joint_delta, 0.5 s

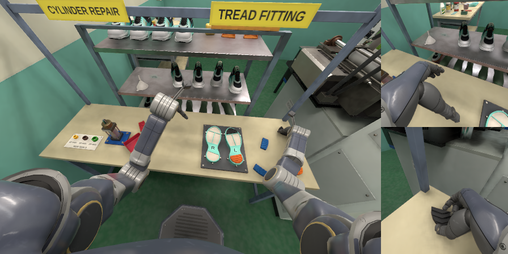R joints 26 44 12 37 -15 -34 55, 658 -531 844, 51 15 -85, 29 -96 0, 23, tips 15 20 125, 15 73 126, 6 43 73, -10 40 65, -21 39 58. L joints 8 34 -32 111 -10 -101 76, 539 118 1072, 36 -34 -87, -70 -72 0, 96, tips 15 12 123, 21 -106 124, 4 -106 125, -13 -107 122, -28 -104 102. Torso joints 651. Base. Camera 109 7 1505, 61 7 -79, 12 -99 0

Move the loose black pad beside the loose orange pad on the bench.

R408407526714330331745497t500502499i500498499m500500501r500500500l500500501 Lm500500500 B500500500
